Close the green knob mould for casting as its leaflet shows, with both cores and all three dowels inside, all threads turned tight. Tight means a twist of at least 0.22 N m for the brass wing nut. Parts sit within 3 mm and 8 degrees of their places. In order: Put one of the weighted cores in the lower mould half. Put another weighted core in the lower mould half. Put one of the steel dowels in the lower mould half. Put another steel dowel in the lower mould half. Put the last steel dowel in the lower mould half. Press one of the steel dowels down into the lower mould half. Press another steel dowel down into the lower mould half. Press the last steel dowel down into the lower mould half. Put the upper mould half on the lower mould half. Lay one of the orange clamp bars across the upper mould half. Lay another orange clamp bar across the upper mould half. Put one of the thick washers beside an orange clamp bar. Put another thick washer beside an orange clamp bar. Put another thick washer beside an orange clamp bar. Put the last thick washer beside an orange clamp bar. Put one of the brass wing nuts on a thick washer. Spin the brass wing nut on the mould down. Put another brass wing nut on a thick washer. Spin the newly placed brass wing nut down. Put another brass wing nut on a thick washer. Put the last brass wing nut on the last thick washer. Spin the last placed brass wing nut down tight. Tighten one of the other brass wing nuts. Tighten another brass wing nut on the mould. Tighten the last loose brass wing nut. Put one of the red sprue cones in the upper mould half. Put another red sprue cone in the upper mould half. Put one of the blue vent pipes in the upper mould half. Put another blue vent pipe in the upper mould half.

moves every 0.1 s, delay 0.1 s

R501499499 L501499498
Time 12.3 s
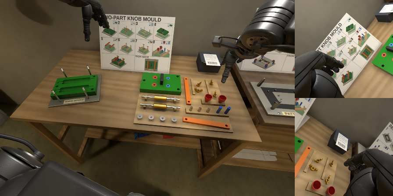C549 R565574342500600500538500592081t513490603i518589604m503590605r489590602l476588586e602521260 L462550361500600500462500408080t513510603i518411604m503410605r489410602l476412586e396517290 E522549

R500500498500500501500
R496501497500501505500
R489502495500504512500e503501498
R479502492499507522500e504501496 L500499499
R470500489498511533500e506501494
R461496486496515543500e509503491
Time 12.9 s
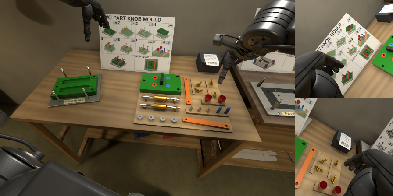C549 R561575341489599500541505591081t513490603i518589604m503590605r489590602l476588586e603521259 L462550361500600500462500408080t513510603i518411604m503410605r489410602l476412586e396517290 E522549

R454488484493520553500e512504488
R450477484490525562500e513505487
R450463485486531570500e515507485
R457448489480536577500e517508482
R469436494474541584500e518509480
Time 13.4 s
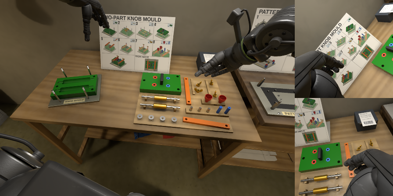C549 R540568336424565506546548574081t513490603i518589604m503590605r489590602l476588586e607522254 L462550361500600500462500408080t513510603i518411604m503410605r489410602l476412586e396517290 E522549

R486428501467544589500e518509478
R508426507461547594500e519511476
R531432512455547597500e519513475
R552445515452547599500
R568465514450546600500
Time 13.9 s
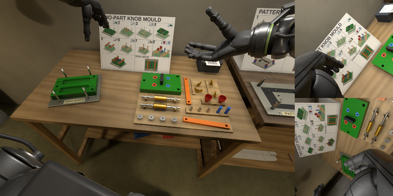C549 R533540338418473551487595529081t513490603i518589604m503590605r489590602l476588586e614525245 L462550361500600500462500408080t513510603i518411604m503410605r489410602l476412586e396517290 E522549

R578488509449546600500
R581512499450545598500
R576534488452545593500
R567550475453545587500
R554560463455545580500
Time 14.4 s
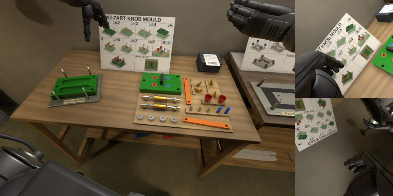C549 R569534343530498595405505530081t513490603i518589604m503590605r489590602l476588586e621530233 L462550361500600500462500408080t513510603i518411604m503410605r489410602l476412586e396517290 E522549

R540563453457545572500
R526562446460543563500
R515557443462540553500
R506549443465536544500
R501539447469531535500
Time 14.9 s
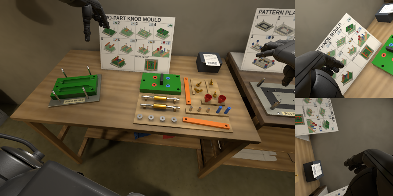C549 R585559326535579550459464584081t513490603i518589604m503590605r489590602l476588586e625536223 L462550361500600500462500408080t513510603i518411604m503410605r489410602l476412586e396517291 E522549

R498530453474526527500
R496521462479520520500
R496514472485514513500
R497507483491508507500
hold
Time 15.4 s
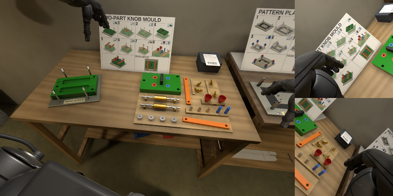C549 R584575304503600504510496599081t513490603i518589604m503590605r489590602l476588586e626538218 L462550361500600500462500408080t513510603i518411604m503410605r489410602l476412586e396517291 E522549

R500500497498501501500
hold
hold
hold
hold
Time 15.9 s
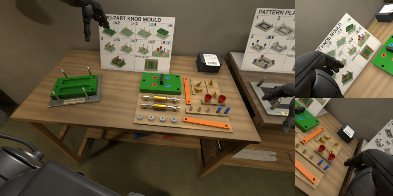C549 R584576302500600500513500599081t513490603i518589604m503590605r489590602l476588586e626538217 L462550361500600500462500408080t513510603i518411604m503410605r489410602l476412586e396517291 E522549

hold
hold
R499499498
hold
hold
R500499499
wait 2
B500502501
B500508503
B501517507
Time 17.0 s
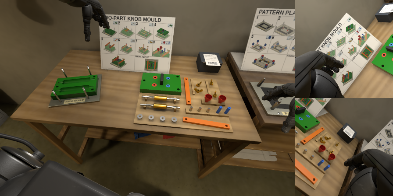C549 R583576302500600500513500599081t513490603i518589604m503590605r489590602l476588586e625538217 L462550361500600500462500408080t513510603i518411604m503410605r489410602l476412586e396517291 E522549

B501527511
B501537515
B501546519
B501553522
B501559524
